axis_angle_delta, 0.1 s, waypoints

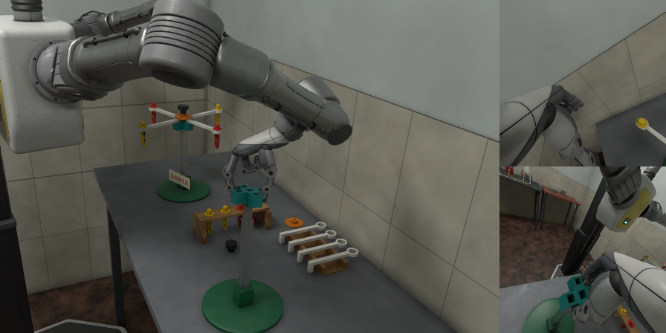R 324 -512 291, -13 -9 -99, -57 82 0, 43, tips 14 20 134, 25 79 135, 7 80 135, -11 47 60. L 658 229 432, 0 0 -100, -100 0 0, 104, tips 9 10 133, 25 -112 135, 7 -113 135, -11 -113 131. Base. Camera -200 -1175 705, 57 72 -39, 80 -60 5

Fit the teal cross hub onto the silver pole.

right position: -0.4 -0.3 -0.7; rotation: 0.41 -0.91 0.05 0.8; gripper: 2.8; thumb: -0.3 2.6 -0.6; index: 0.0 -1.2 -0.3; middle: -0.1 -1.3 -0.4; ring: 0.0 -0.1 0.1
left position: 0.0 0.1 0.0; rotation: -0.77 -0.63 0.08 0.1
base: 0.0 0.0 0.0
